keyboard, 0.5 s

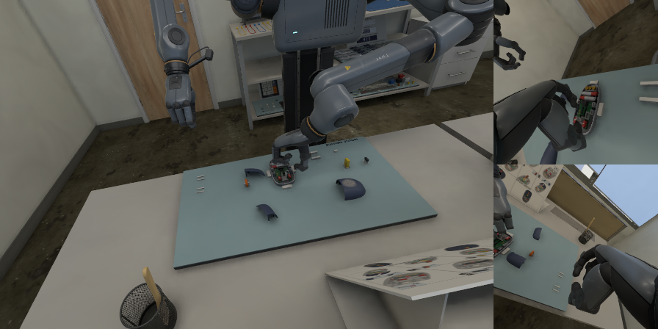R -200 323 598, 0 100 0, -3 0 -100, 2, tips 17 33 108, 25 59 109, 6 44 75, -13 40 67. L 56 451 519, -13 98 -14, 84 3 -54, 18, tips 17 -22 107, 26 -70 109, 6 -44 75, -13 -40 67. Base. Camera 1259, -9 63 77, 99 14 0

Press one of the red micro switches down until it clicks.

L> d2 r1 w2 i1 q24 l3 x1
